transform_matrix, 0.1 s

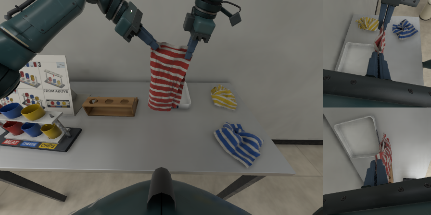R 556 -94 321, 20 19 -96, -98 1 -20, 2. L 555 24 354, 15 -71 -68, -97 3 -24, 2. Base. Head 0 43. Camera 112 0 478, 73 0 -68, 0 -100 0
right matrix: 0.028 -0.979 0.201 0.556 -0.982 0.011 0.188 -0.094 -0.187 -0.202 -0.961 0.321; gripper: 0.002
left matrix: -0.196 -0.970 0.147 0.555 -0.698 0.033 -0.715 0.024 0.688 -0.243 -0.684 0.354; gripper: 0.002
base: 0.000 0.000 0.000
head: -0.001 0.750

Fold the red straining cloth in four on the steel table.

right matrix: 0.023 -0.974 0.227 0.564 -0.992 0.006 0.128 -0.100 -0.126 -0.228 -0.965 0.326
left matrix: -0.196 -0.968 0.159 0.563 -0.669 0.014 -0.743 0.021 0.716 -0.252 -0.650 0.351; gripper: 0.000
